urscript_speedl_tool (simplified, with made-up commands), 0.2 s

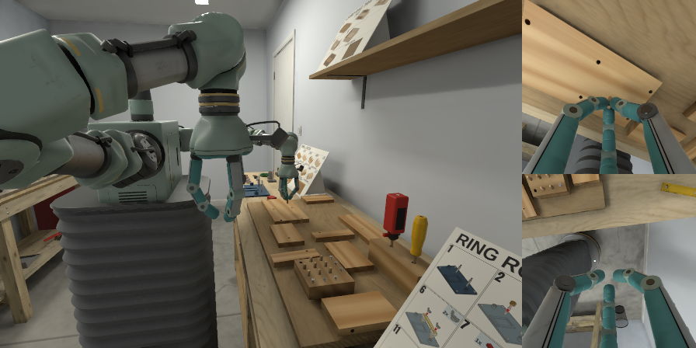R -60 148 385, 0 100 0, -46 0 -89, 16, tips 0 -16 147, 14 8 146, -14 8 146. L 115 350 1072, 0 100 0, 94 0 -33, 4, tips 0 10 147, 9 -5 147, -9 -5 147. Base. Camera 462, 0 22 97, 100 1 0

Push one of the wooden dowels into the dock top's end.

right: speedl(in_tool([0.000, 0.000, 0.000, 0.00, 0.00, 0.00]), a=5)
right: rq_move(226)
right: set_thumb([0.000, 0.000, 0.000])
right: set_index([0.000, 0.000, 0.000])
right: set_middle([0.000, 0.000, 0.000])
left: speedl(in_tool([0.223, -0.074, 0.010, 0.00, 0.00, 0.00]), a=5)
left: rq_move(255)
left: set_thumb([0.000, 0.000, 0.000])
left: set_index([0.000, 0.000, 0.000])
left: set_middle([0.000, 0.000, 0.000])
set_base([0.000, 0.000, 0.00])
